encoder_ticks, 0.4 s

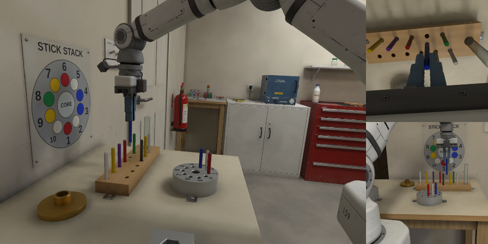R joints 13 47 65 0 69 -20, 717 -151 157, 0 0 -100, 12 -99 0, 8. Torso joints 502. Camera 398 442 283, 25 -95 -20, -96 -26 5
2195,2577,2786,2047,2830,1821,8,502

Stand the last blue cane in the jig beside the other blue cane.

2200,2472,2904,2047,2818,1816,0,502
